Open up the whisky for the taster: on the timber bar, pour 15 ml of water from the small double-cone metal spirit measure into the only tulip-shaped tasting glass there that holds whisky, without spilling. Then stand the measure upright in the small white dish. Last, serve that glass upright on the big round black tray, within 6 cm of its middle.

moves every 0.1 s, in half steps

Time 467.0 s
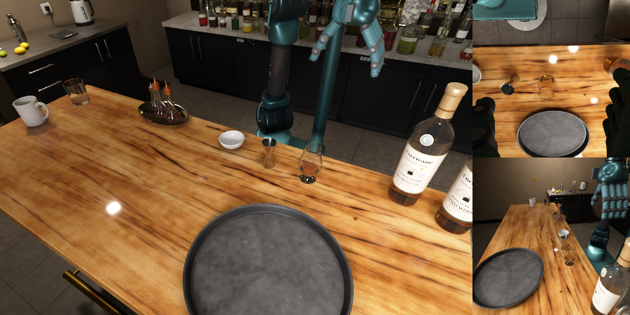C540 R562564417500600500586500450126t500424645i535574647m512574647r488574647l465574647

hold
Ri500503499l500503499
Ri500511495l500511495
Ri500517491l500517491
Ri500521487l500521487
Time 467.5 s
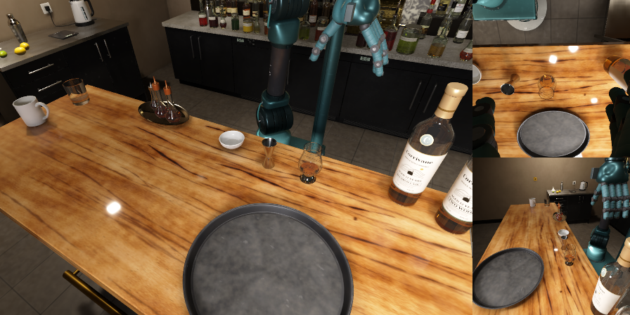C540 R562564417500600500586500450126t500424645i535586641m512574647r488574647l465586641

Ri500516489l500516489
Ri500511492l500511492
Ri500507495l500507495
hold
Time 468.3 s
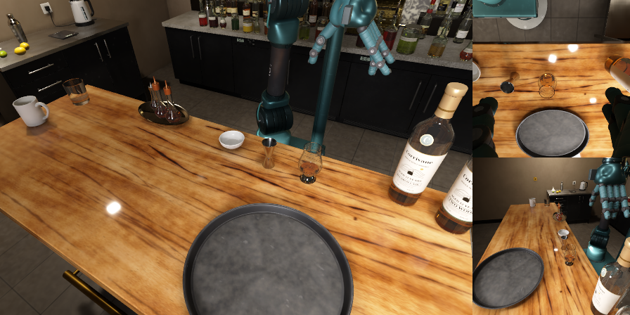C540 R560566416500600499588500452121t500429645i535598633m512568647r488568647l465598633

R448536477495478503500t500510500m500490500r500490500
R431548473492472503500t500509499m500490499r500490499
R422554476489466503500t500508499m500490499r500490499
R420558482490464505500t500507500m500490500r500490500
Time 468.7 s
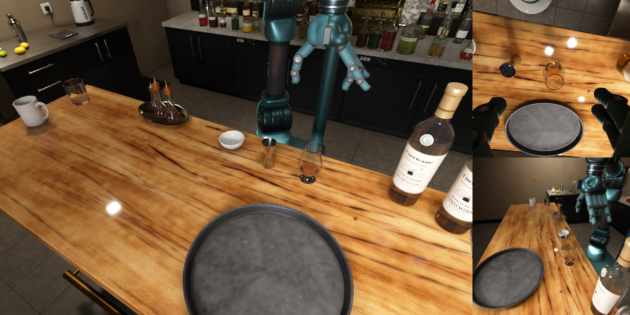C540 R549574411499600495594499467100t500438645i535598633m512556646r488556646l465598633

R420562487492462503500t500507499m500489500r500489500
R425562497490464502500t500507499m500489500r500489500
R428564502490464502500t500508499m500488500r500488500
R432564506490464502500t500509500m500488500r500488500
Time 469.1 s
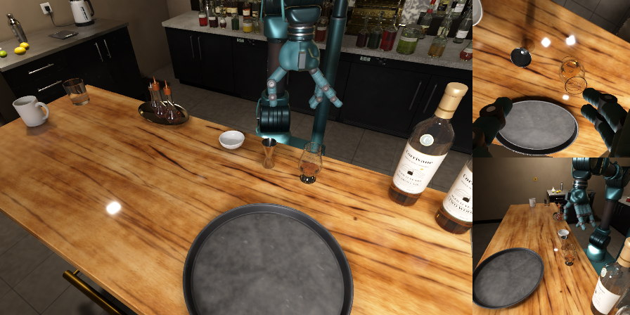C540 R532589410500599488600499495077t500446644i535598633m512542647r488542647l465598633

R437562510492464500500t500510500m500495500r500495500
R441562517490464499500t500510500m500495500r500495500
R450564523489464498500t500511500
R459560525487468499500t500511500
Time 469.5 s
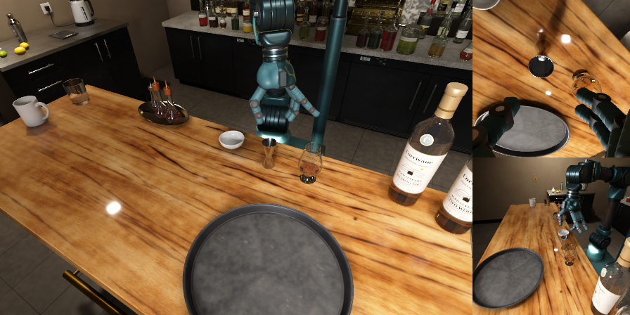C540 R522601413505598481598499520062t500455645i535598633m512536647r488536647l465598633

R467556524487470499500t500504500i500504496m500495500r500495500l500504496
R476544521490476499500t500518497i500502498m500484497r500484497l500502498
R485530516493484499500t500502500i500505496m500501500r500501500l500505496
R493516510497492500500t500503500m500502500r500502500
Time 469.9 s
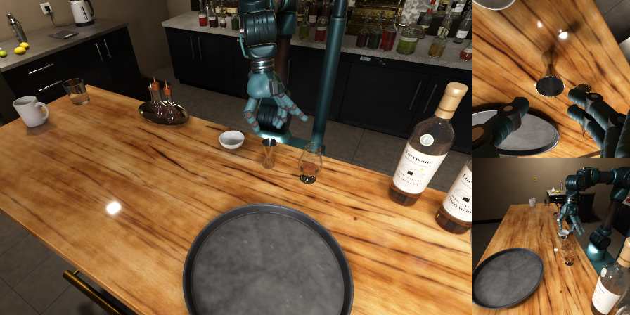C540 R517609417509597476594500534046t500464644i535598633m512529646r488529646l465598633

Rt500498500m500508501r500508501
Rt500499500
R500500500500500500500
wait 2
R500512497
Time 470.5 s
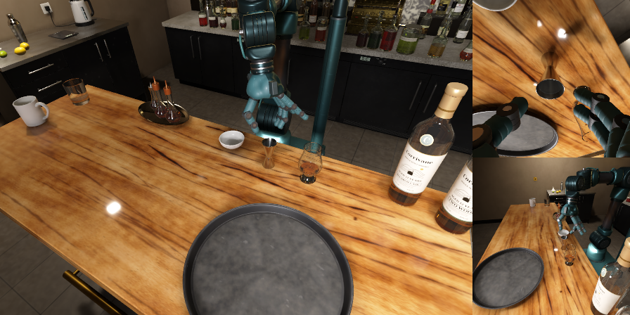C540 R517610417509597476594500535052t500463644i535602630m512534646r488534646l465602630

R501526493
R504544487
R505556486t500501500m500499500r500499500
R505558486m500499500r500499500
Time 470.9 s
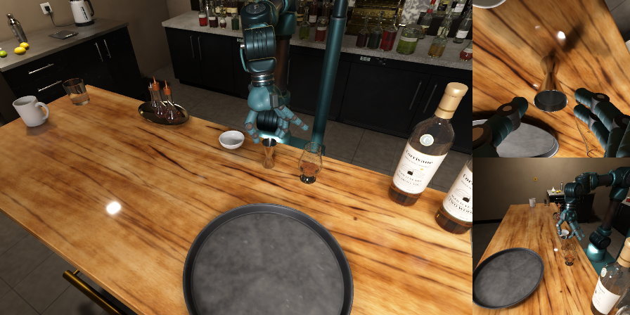C540 R518619415509597476594500534052t500464644i535602630m512534646r488534646l465602630

R504550487499500501500t500504500i500500499m500497500r500497500l500500499
R504540490t500501500i500501499m500499500r500499500l500501499
R504530493t500504500m500496500r500496500
R501518496t500505500m500495500r500495500
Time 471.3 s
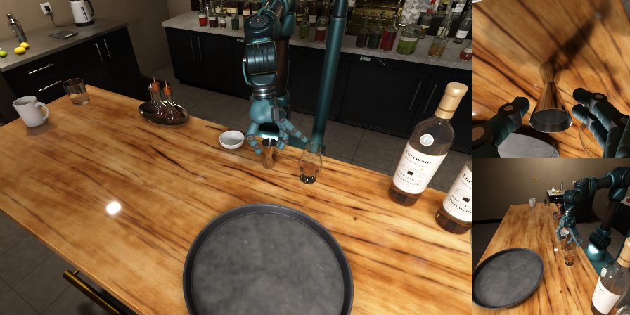C540 R519626413509597476594500535047t500466644i535600631m512532646r488532646l465600631

hold
Rt500505500m500495500r500495500
Rt500502500m500499500r500499500
Rt500507499i500500499m500495499r500495499l500500499
Rt500502500i500502498m500498500r500498500l500502498
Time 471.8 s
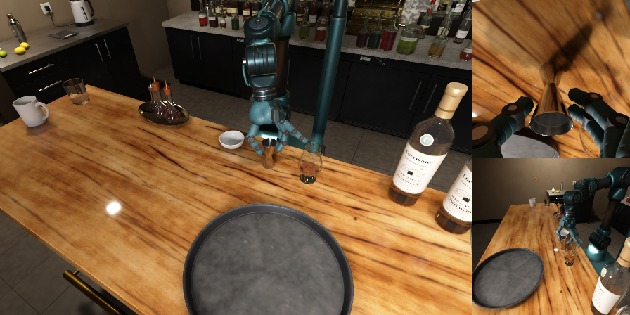C540 R518627413509597476594500535039t500470644i535601631m512527646r488527646l465601631

Rt500505500m500496500r500496500
Rm500496501r500496501
Rt500504500
Rt500504500m500495500r500495500
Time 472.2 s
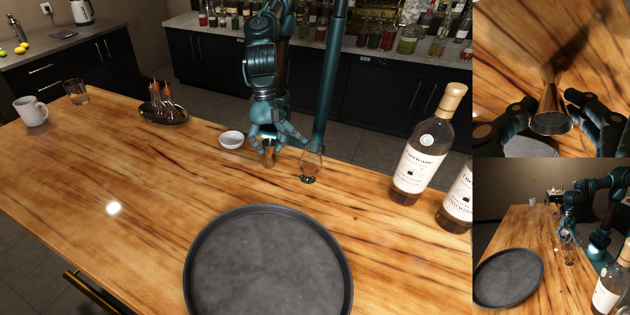C540 R519626413509597476594500535028t500475644i535600632m512522647r488522647l465600632

Rt500504500m500495500r500495500
Rt500504501m500495500r500495500
Rt500499500m500495500r500499500
Rt500502499m500498499r500498499
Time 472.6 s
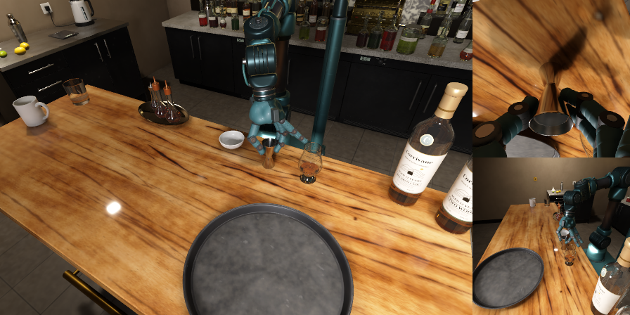C540 R519626413509597476594500535024t500476645i535600631m512518647r488519647l465600631

Rt500508498i500500499m500495498r500493498l500500499
Rt500514495i500497503m500491496r500490496l500497503
Rt500511496i500494505m500493497r500492497l500494505
Ri500494505m500492497r500492497l500494505
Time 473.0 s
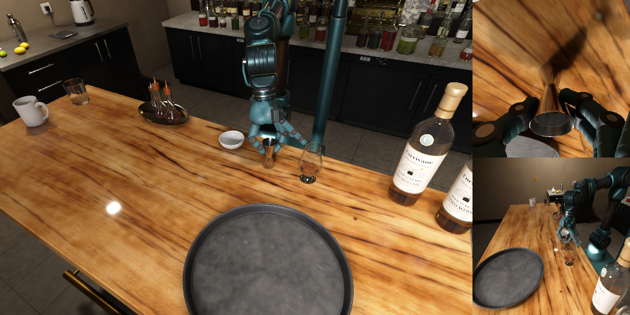C540 R519627413509597476594500535021t500478644i535596635m512517646r488518646l465596635

Rt500510497i500494504l500494504
Ri500495503r500491497l500495503
Ri500496503m500491497l500496503
Rt500511497i500494504l500494504
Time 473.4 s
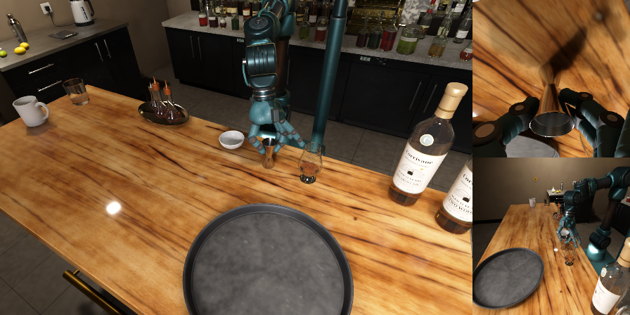C540 R519627413509597476594500535021t500478644i535590639m512517646r488517646l465590639

Ri500495503r500490497l500495503
Ri500499501l500499501
Rt500512496i500499500m500490497l500499500
hold
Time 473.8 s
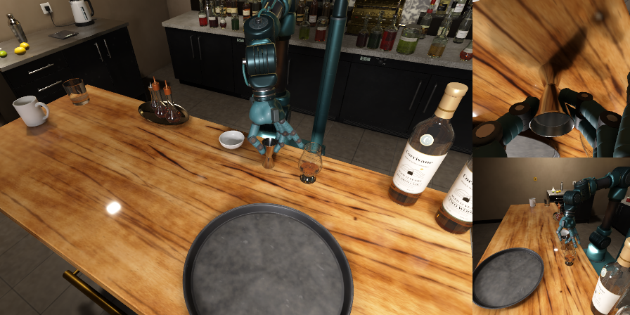C540 R519627413509597476594500535021t500478644i535585642m512517646r488517646l465585642

Ri500499500l500499500
Ri500497501r500489497l500497501
Rt500513495i500496502m500489496r500489496l500496502
Ri500495502l500495502
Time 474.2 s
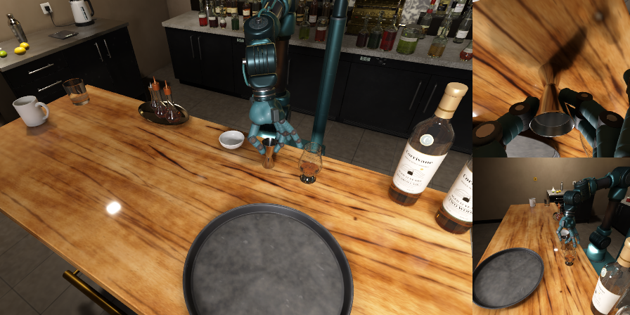C540 R519627413509597476594500535020t500478644i535582643m512517646r488517647l465582643

Ri500495502l500495502
Rt500514495r500488496
hold
hold
